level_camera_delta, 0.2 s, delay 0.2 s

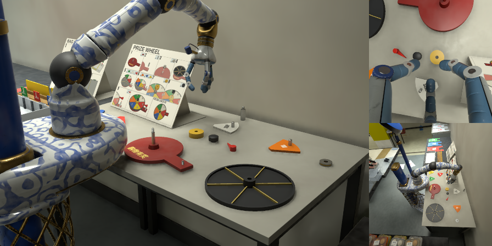R 48 397 1430, -14 91 -39, -34 33 88, 39, tips 0 -30 146, 23 13 147, -23 13 147. Base. Camera 576, -1 35 94, 100 2 0

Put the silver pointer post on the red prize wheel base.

R588562545518546460499t500502501i501500500m499500500 B500500500
